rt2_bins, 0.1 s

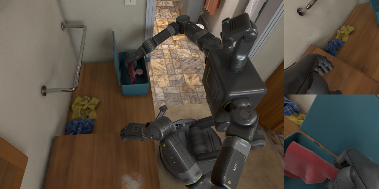R 517 -325 115, 15 1 -99, 99 5 15, 3, tips 15 27 123, 22 46 124, 4 44 124, -13 47 122, -27 68 109. L 488 212 223, 0 0 -100, -90 43 0, 55, tips 15 -12 124, 21 -82 125, 4 -82 125, -12 -82 121, -27 -84 109. Base. Camera 502 571 1021, -6 -60 -80, -100 5 3

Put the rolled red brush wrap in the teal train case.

0 130 128 123 126 127 126 255 128 128 128 128 128 128 128 128 128 128 128 128 128 128 128 128 128 128 128 128 128 110 128 128 128 128 128 128 128 128 128 128 128 128 128 128 128 128 128 128
